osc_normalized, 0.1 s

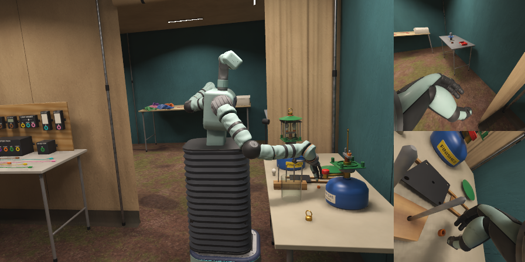R 539 -241 58, 20 -10 -97, 45 89 0, 24, tips 13 21 105, 18 58 105, 3 58 105. L -2 622 387, 65 -19 -74, -8 -98 19, 30, tips 13 -18 104, 18 -61 105, 3 -60 105. Base. Camera 244 -1858 638, -20 96 -18, 98 19 -7

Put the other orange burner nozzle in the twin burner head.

[0.002, 0.011, -0.024, 0.000, 0.000, 0.000, 0.39, 0.000, 0.000, 0.000, 0.000, 0.000, 0.000, 0.000, 0.000, 0.000, 0.000, 0.000, 0.000, 0.000, 0.000, 0.000, 0.25, 0.000, 0.000, 0.000, 0.000, 0.000, 0.000, 0.000, 0.000, 0.000, 0.000, 0.000, 0.000]
